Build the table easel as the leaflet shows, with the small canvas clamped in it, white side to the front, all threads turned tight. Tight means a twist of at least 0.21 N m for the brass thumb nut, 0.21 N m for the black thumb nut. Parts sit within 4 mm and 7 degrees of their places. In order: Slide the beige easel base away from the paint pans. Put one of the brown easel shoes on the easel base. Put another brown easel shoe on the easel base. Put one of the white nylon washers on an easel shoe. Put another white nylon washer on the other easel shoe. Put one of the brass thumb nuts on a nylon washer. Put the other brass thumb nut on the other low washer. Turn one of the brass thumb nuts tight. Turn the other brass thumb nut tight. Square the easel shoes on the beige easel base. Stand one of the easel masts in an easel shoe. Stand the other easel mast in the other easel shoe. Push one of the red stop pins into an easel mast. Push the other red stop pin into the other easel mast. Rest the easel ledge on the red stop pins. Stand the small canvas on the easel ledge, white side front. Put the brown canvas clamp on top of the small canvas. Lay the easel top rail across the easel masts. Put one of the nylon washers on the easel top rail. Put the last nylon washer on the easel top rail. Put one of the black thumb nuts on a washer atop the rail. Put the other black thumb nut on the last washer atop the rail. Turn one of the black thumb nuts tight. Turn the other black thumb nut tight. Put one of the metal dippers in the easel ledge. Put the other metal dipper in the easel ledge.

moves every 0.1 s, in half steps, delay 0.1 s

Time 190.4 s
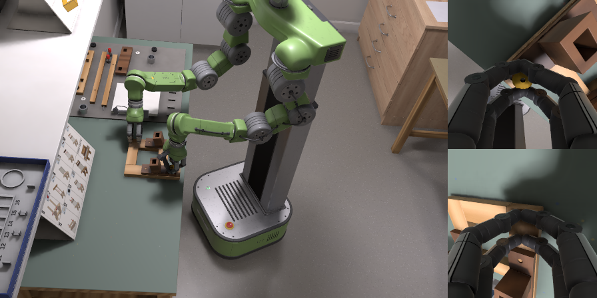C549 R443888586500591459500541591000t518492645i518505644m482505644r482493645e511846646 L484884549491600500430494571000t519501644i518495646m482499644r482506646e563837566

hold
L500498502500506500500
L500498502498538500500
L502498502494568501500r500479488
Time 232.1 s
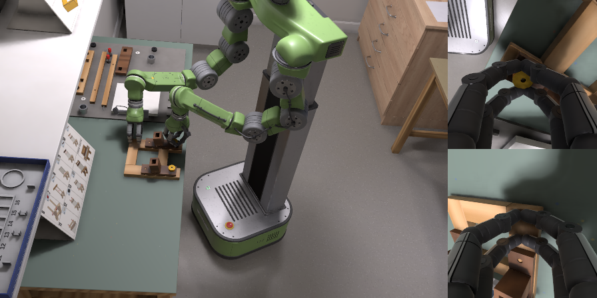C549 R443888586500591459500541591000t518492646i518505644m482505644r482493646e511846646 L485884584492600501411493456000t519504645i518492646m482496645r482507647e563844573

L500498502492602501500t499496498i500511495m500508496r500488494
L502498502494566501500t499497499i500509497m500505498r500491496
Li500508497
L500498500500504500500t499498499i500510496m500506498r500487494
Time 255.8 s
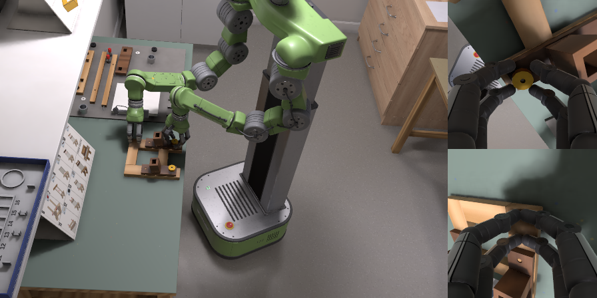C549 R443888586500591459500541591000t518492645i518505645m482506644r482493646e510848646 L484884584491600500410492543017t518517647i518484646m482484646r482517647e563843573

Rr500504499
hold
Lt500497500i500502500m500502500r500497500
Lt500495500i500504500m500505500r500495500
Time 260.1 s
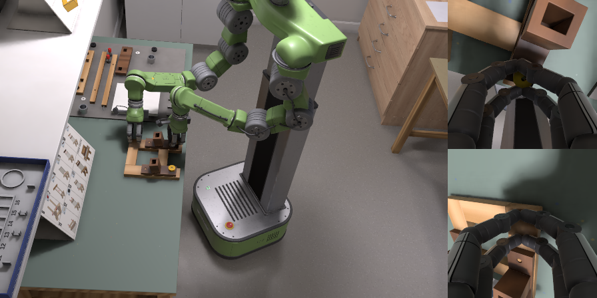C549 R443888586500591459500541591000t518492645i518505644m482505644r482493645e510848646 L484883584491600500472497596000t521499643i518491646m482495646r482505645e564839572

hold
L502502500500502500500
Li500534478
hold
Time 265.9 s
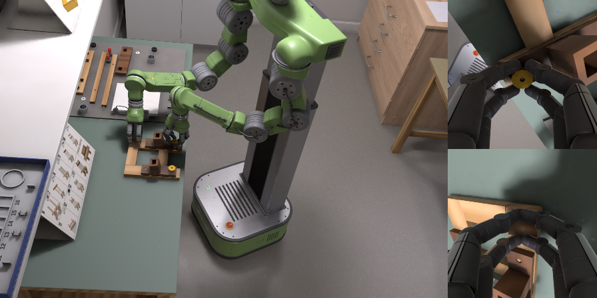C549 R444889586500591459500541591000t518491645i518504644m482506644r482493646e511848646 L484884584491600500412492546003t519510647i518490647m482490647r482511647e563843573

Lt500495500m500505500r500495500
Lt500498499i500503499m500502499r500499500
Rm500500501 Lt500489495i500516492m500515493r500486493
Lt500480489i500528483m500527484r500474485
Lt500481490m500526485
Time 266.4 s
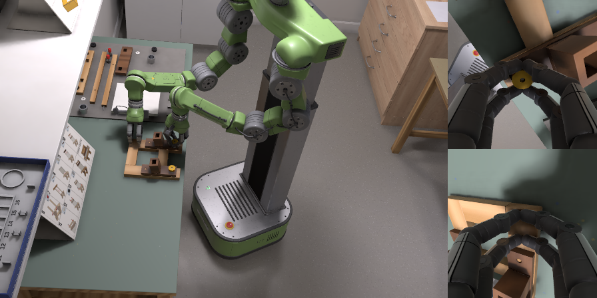C549 R444889586500591459500541591000t518491645i518504644m482506644r482493646e511848646 L484884584491600500412492546000t519506647i518493647m482494647r482507647e563843573

Lt499484491i500526485m500524486r500475486
Lt499485492i500525486m500520488r500477487
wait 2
L502498500496544501500
L502498500492586501500
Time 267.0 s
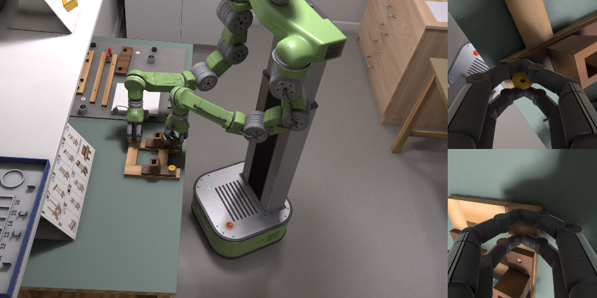C549 R443889586500591459500541591000t518491645i518504644m482505644r482493646e510848646 L484884584491600500413492549000t520502645i518495647m482499644r482505646e563843573

Rr500503499 L502498502490606502500
L500500502492602499500t499486492i500529483m500520488r500473484
L500500502496566499500r500472484
L500500502498526500500t497487492i500534479m500522486r500469481
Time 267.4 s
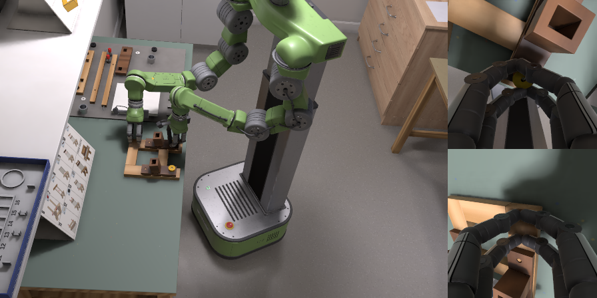C549 R443889586500591459500541591000t518491645i518505644m482506644r482492646e510848646 L485884583492600500466497594000t521498643i518491648m482501644r482509647e564840572

Ri500500501 Lr500468481
Lt498488492i500534480m500521487r500470482
L501500504500506500500
L501500504498538500500r500470482
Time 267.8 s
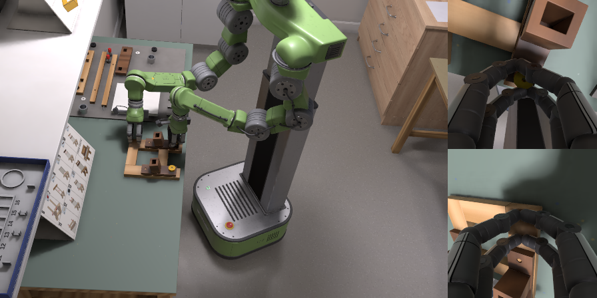C549 R443888586500591459500541591000t518491645i518505645m482506644r482492646e510848646 L485884583491600500471497596000t521498643i518490649m482501643r482509648e564839572

L501500504494566501500t498486492i500536478m500522486r500468481
L500500502494552501500t498484491i500537477m500524485r500467479
L502500500498522500500t498489494i500529483m500518489r500472484
Lt498492496i500527485m500514492r500475486
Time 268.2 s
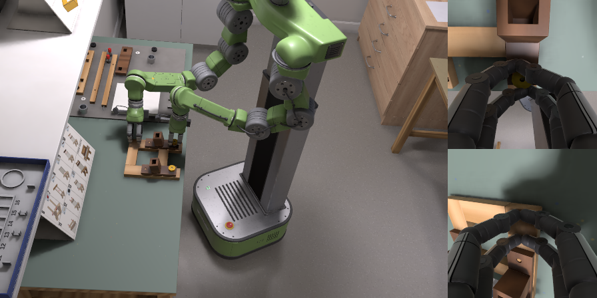C549 R443889586500591459500541591000t518491645i518504645m482505644r482492646e511848646 L484884584491600500504500600000t520497643i518491649m482502643r482509648e565838572

Rr500504498 Li500528484m500516491r500473485
L500500500500504500500t498484489i500540472m500526481r500461474
L500500500498528498500
L502500500496548499500m500526482
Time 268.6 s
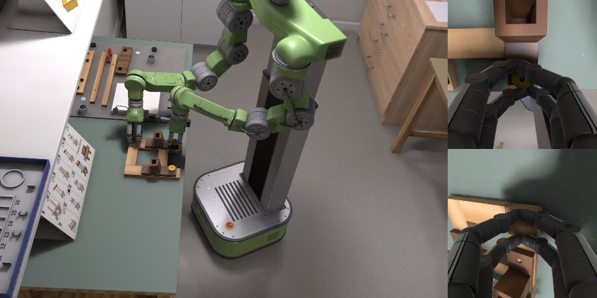C549 R443889586500591459500541591000t518491645i518504645m482505644r482493646e510848646 L484884584491600500507500600000t520497643i518490649m482502643r482510648e565838572

L502500500496538501500t499488493i500535478m500520487r500467480
Lt499492496i500530483m500516491r500471484
L502500502t499490494i500534479m500519488r500468481
Lt498488494i500535478m500521487r500466480
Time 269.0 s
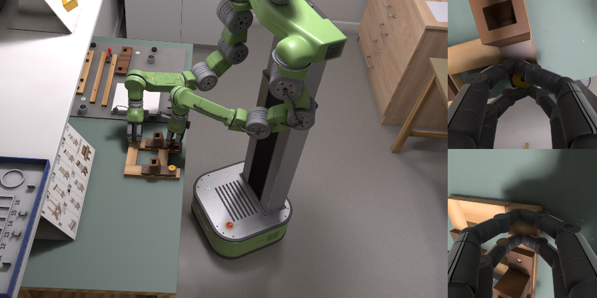C549 R443888586500591459500541591000t518491645i518504645m482505644r482493646e511848646 L484884583491600500528503596000t520497642i518490649m482502643r482510648e565837572

L502500502500504500500t498487492i500537476m500523485r500464477
L502500502498524500500
L502500502498540498500t498490494i500534479m500519488r500468481
L502500502498532498500t498489494i500536478m500521487r500466480
Lt498489493i500536477m500521486r500466479
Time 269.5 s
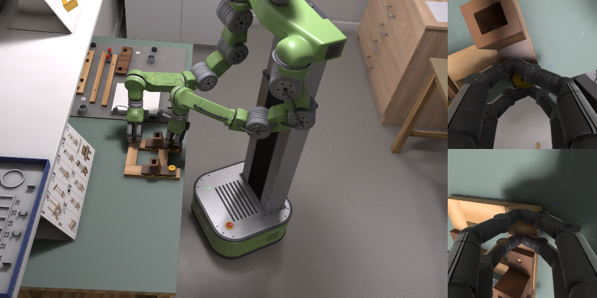C549 R443888586500591459500541591000t518491645i518504645m482505644r482493646e511848646 L484884583491600500542504591000t520496642i518490649m482502643r482510648e565836572

Rr500503499 L503502504500504500500
Lt498489494i500535478m500520487r500467480
Li500536478m500521487
Lt499496497i500527484m500512492r500475485
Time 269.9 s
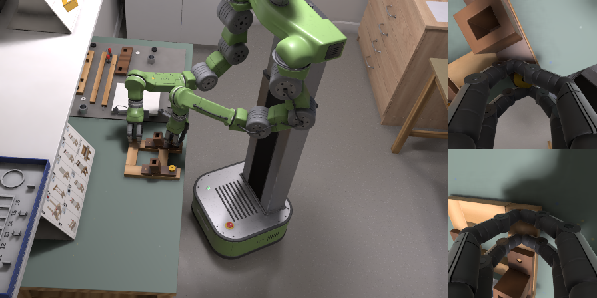C549 R443888586500591459500541591000t518491645i518504645m482505644r482492646e511848646 L484884583491600500548504588000t520496642i518490649m482502643r482510648e565836572

Lt499510502i500509493m500495500r500492494
Lt499518504i500496497m500483503r500505498
Lt499520505i500494498m500482504r500507499
Lt499522507m500482504r500510501
L505502503t498518505m500489502
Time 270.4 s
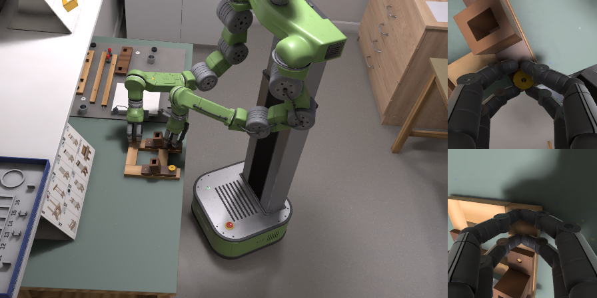C549 R443889586500591459500541591000t518491645i518504645m482505644r482492646e511848646 L484884583491600500548504588008t519510645i518486647m482488646r482513646e565836572

Lt499505501m500497501r500502500
Lt500499500m500501500
Lt500496499
hold
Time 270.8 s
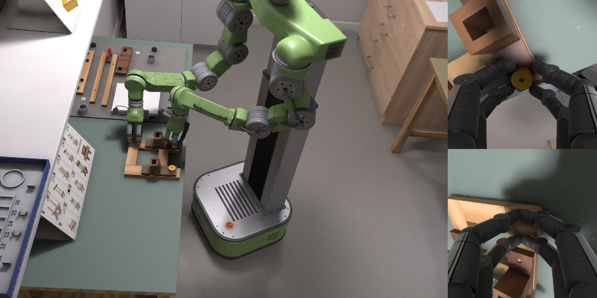C549 R444889586500591459500541591000t518491645i518504645m482505644r482492646e511848646 L484884584491600500548504588019t518519647i518483647m482482647r482517647e565836572

hold
L502474500t500501500i500499500m500499500r500501500
L501454496500496500500
L500462488502484500500
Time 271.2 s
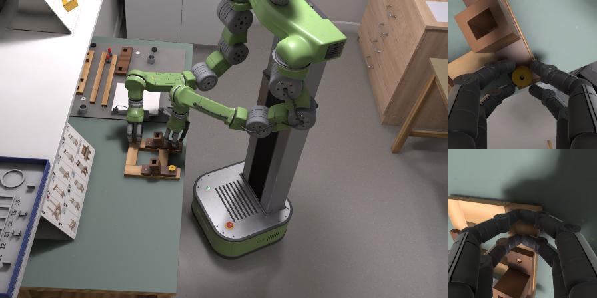C549 R444889586500591459500541591000t518491645i518504645m482505644r482492646e511848646 L484880584491600500548504588018t518517647i518483647m482483647r482517646e565835572

L501486480502470500500i500499500
L502498475502464500500
L502500473504464499500
L502500473504464499500
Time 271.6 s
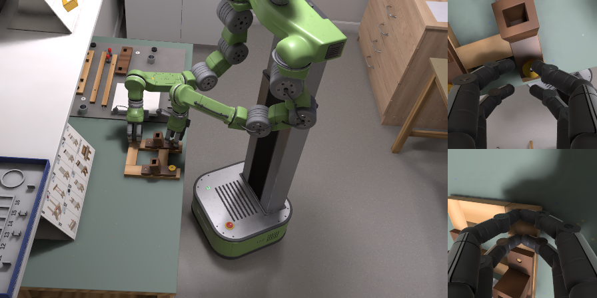C549 R444889586500591459500541591000t518491645i518504645m482505644r482492646e511848646 L485877579491600500528502596020t518518647i518482647m482482647r482518647e564834572

L500500476502464500500
L500500476502464500500
L500500474502464500500
L502500473502462500500
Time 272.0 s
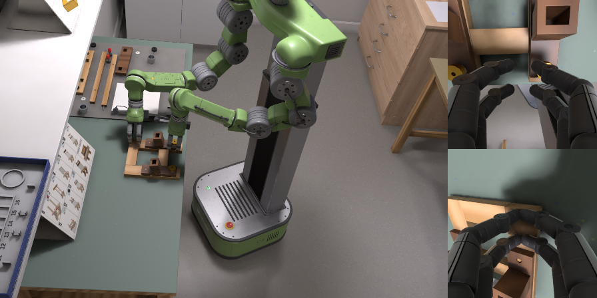C549 R444889586500591459500541591000t518491645i518504645m482505644r482492646e511848646 L484878574492600501502500600020t518518647i518482647m482482647r482518647e564835571

L502500475502464502500
Ri500501500 L502500475504464501500
L502500475504464499500
L500500474502464500500
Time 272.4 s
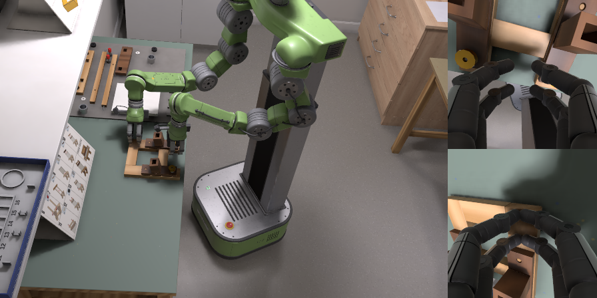C549 R444889586500591459500541591000t518491645i518504645m482505644r482492646e511848646 L485878569491600501475497597020t518518647i518482647m482482647r482518647e564836570

L500500476502464500500
L500500476502464500500
L500500476502464500500
L502500473502464500500
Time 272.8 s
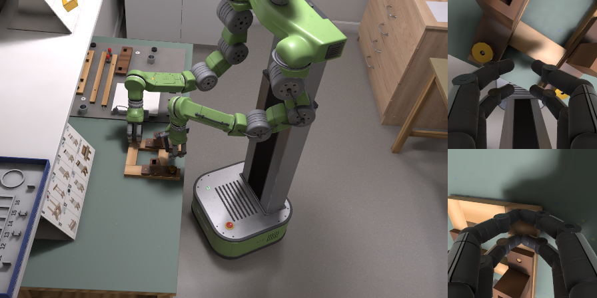C549 R444889586500591459500541591000t518491645i518504644m482505644r482492646e510848646 L484878563491600500451495587020t518518647i518482647m482482647r482518647e564837569

L502500473504464499500
L500498474504464499500
L500500476502464500500
L502500475502464500500
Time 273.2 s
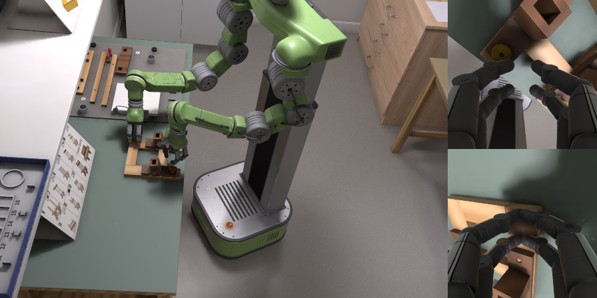C549 R444889586500591459500541591000t518491645i518504644m482505644r482492646e510848646 L484878557492600501430494571020t518518647i518482647m482482647r482518647e563838568

L502500475502464502500e497500494
L500500476502464502500e495500495
L500500476502464500500e495502495
L502500475502464500500e493502493
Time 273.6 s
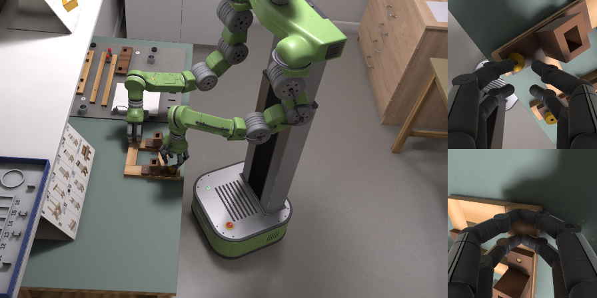C549 R444889586500591459500541591000t518491645i518504644m482505644r482492646e511848646 L484878552491600500413492549020t518518647i518482647m482482647r482518647e562838567

L503500477502468500500
L502500488502480500500
hold
L500498500
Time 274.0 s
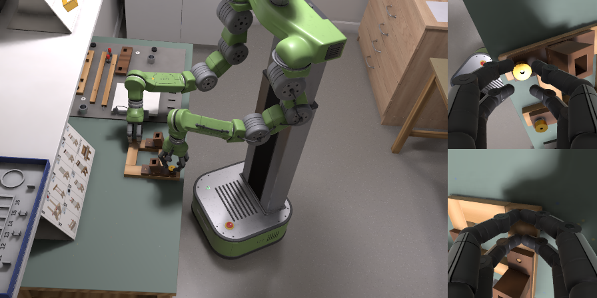C549 R444889586500591459500541591000t518491645i518504644m482505644r482492646e510848646 L484878548491600500406492532020t518518647i518482647m482482647r482518647e561839566

hold
L500502500t500499500i500502500m500502500r500499500
L500512500i500501500m500501500
L500522500
Ri500500501 L500526500
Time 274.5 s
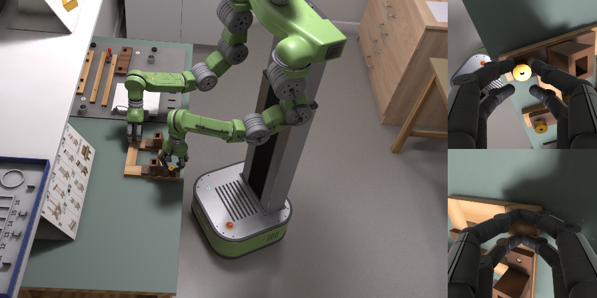C549 R444889586500591459500541591000t518491645i518504644m482505644r482492646e510848646 L484879548491600500406492532018t518517647i518483647m482483647r482518646e561839566

L502524500
L502514500
hold
L500500502
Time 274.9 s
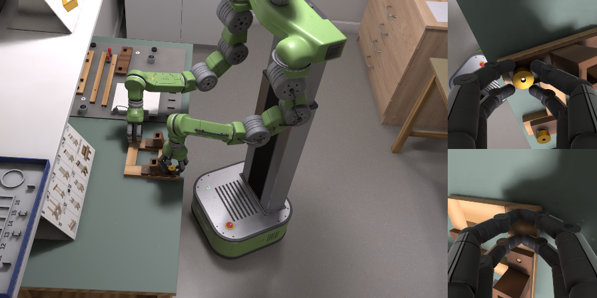C549 R444889586500591459500541591000t518491645i518504645m482505644r482492646e510848646 L484884548491600500406492532018t518517647i518483647m482483647r482517646e562842566

hold
Lt500499500i500501500m500501500r500499500
hold
Lt500497500i500503500m500503500r500498500
Lt500495500i500505500m500505500r500495500
Lt500495500i500505500m500505500
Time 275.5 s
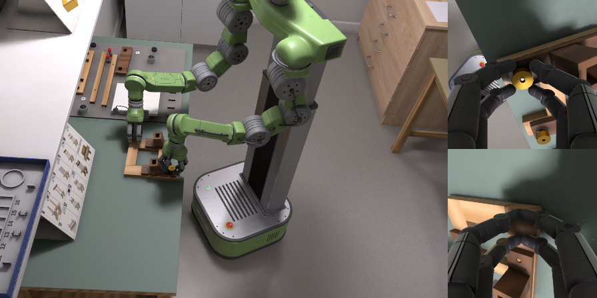C549 R444889586500591459500541591000t518491645i518504645m482505644r482492646e511848646 L484884548491600500406492532014t518515647i518485647m482484647r482516646e562842566

Lt500495500i500506500m500505500r500495500
Lt500495500i500506500m500506500r500495500
Ri500501500 Lt500495500i500506500m500505500r500495500
Lt500495500i500506500m500506500r500499500
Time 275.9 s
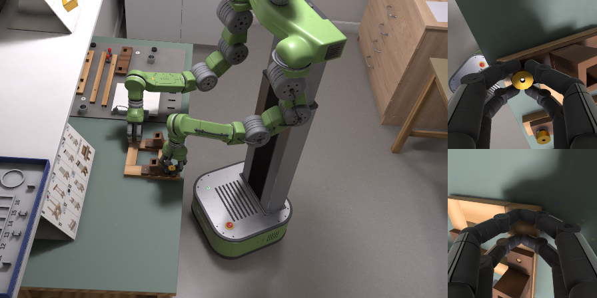C549 R444889586500591459500541591000t518491645i518504645m482505644r482492646e511848646 L484884548491600500406492532003t518509647i518491647m482490647r482511647e562842566

Lt500495498i500508497m500508497r500493497
L502500500t500487492i500520488m500521488r500479489
Lt500479487i500530480m500532479r500468480
Lt500477486i500531478m500532478r500469480
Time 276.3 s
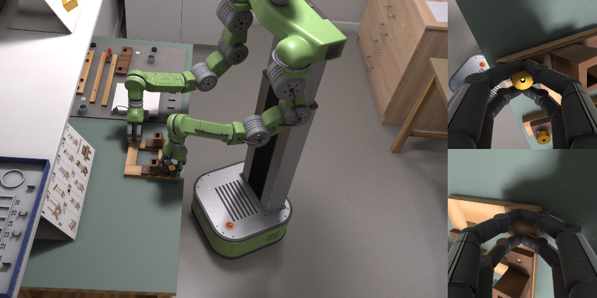C549 R444889586500591459500541591000t518491645i518504644m482505644r482492646e510848646 L484884548492600500406492532000t519507646i518496646m482494646r482505645e562842566

Rm500501501 Lm500532479
Li500530480r500472482
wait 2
L500496500496544501500
L500496500492588501500
L502498502490608502500
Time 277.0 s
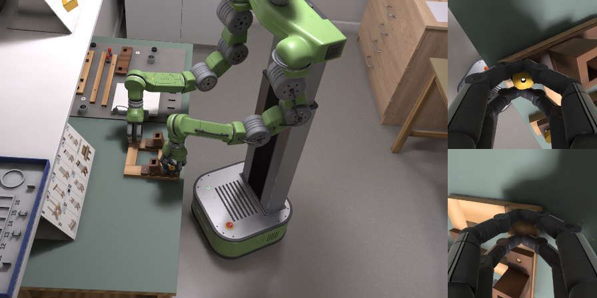C549 R444889586500591459500541591000t518491645i518504644m482505644r482492646e510848646 L484884548491600500414493551000t519505645i518497645m482496645r482503643e562841566

L502498502490602502500
L502498502494568501500i500532479
hold
Rm500501500 Li500533478
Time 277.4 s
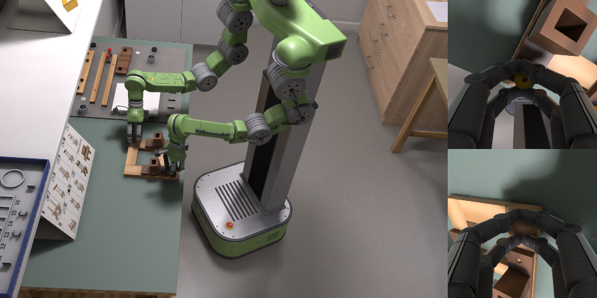C549 R444889586500591459500541591000t518491645i518505644m482505644r482492646e510848646 L484884548491600500457496590000t520502644i518494646m482496645r482504644e563839566

hold
L501500504500504500500
Ri500500501 L501500504498524500500
Rm500501501 L499500504496544499500
L499500506496554499500
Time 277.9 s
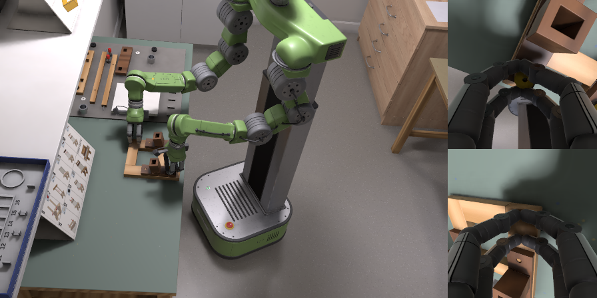C549 R444889586500591459500541591000t518491645i518505644m482505644r482492646e510848646 L484884547491600500464497593000t520501644i518493647m482496645r482503643e563838566

L501500506496554501500i500535477
L501500506498536500500
Lr500471482
Lt498485491
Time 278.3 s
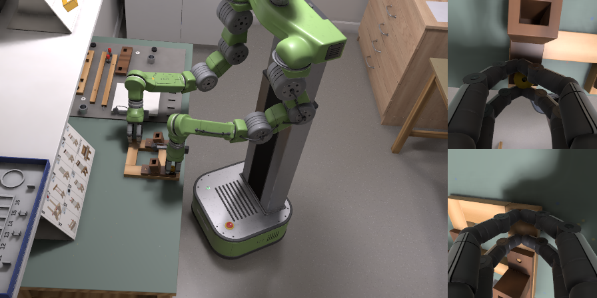C549 R444889586500591459500541591000t518491645i518504645m482505644r482492646e511848646 L484884548491600500497500600000t521499643i518491647m482496645r482505644e563837566

hold
Lr500471482
Lt499492495i500526484m500521486r500479488
Lt499506501i500508495m500503497r500496498
Lt499516504i500494499m500489501r500509502
Lt499514503i500491500m500489501r500511502
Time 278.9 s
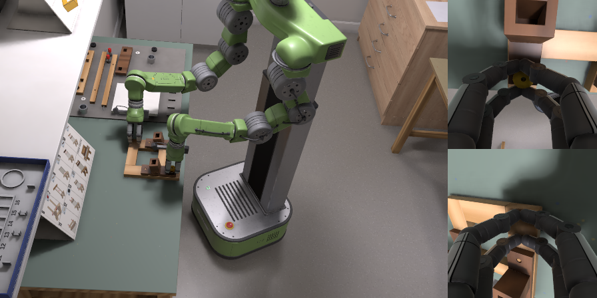C549 R444889586500591459500541591000t518491645i518504645m482505644r482492646e511848646 L484884548491600500498500600000t520504644i518493646m482494646r482505644e563837566

Lt499510502
L502500500t499504500i500494501r500507501
Lt499501500
Lr500501500
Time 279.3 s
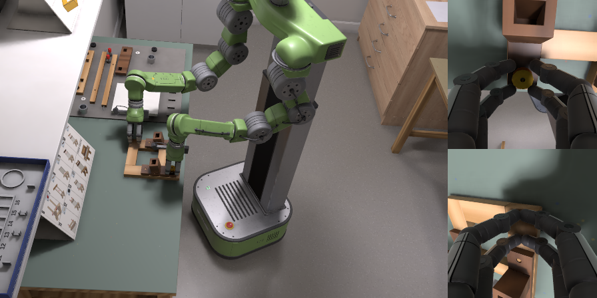C549 R443889586500591459500541591000t518491645i518504645m482505644r482492646e511848646 L484884548491600500498500600016t519516646i518483646m482484647r482517646e563837566

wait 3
L500500500502482500500t500506500i500494500m500494500r500506500
L500500500504464499500t500510500i500491500m500490500r500509500
L500500500504458499500
L502500502504456499500
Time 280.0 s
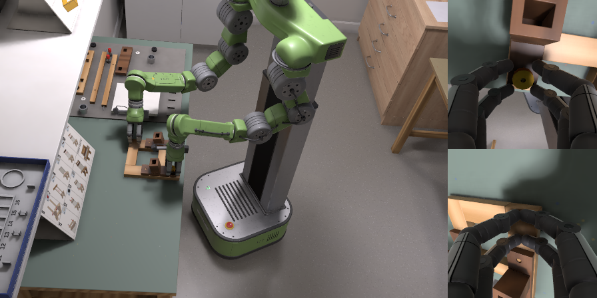C549 R444889586500591459500541591000t518491645i518504645m482505644r482492646e511848646 L484884548491600500485498599025t519521646i518479646m482480647r482521646e563837566

L505500503504456499500
L507500505504456501500
Rm500500501 L509500507502458500500
L509500509504458499500
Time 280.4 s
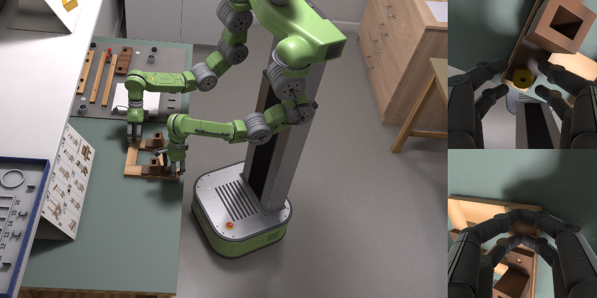C549 R443889586500591459500541591000t518491645i518504645m482505644r482492646e511848646 L485884549491600501455495589035t519526646i518474646m482474647r482526646e563839566

L510500511504456499500
L508500511504456499500
Rr500504498 L504500512504456499500
Rm500501500 L502500512504460499500
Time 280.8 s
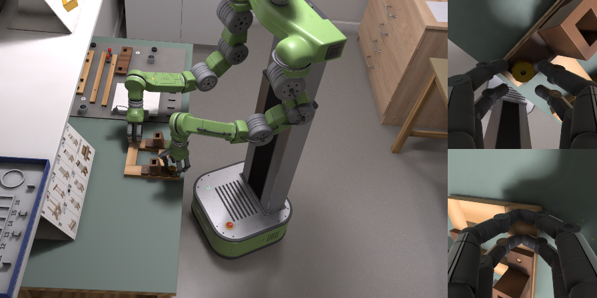C549 R444889586500591459500541591000t518491645i518504645m482505644r482492646e510848646 L486884550491600500429494570035t519526646i518474646m482474647r482526646e565840567

L503500508502476500500
hold
L502500500500498500500
hold
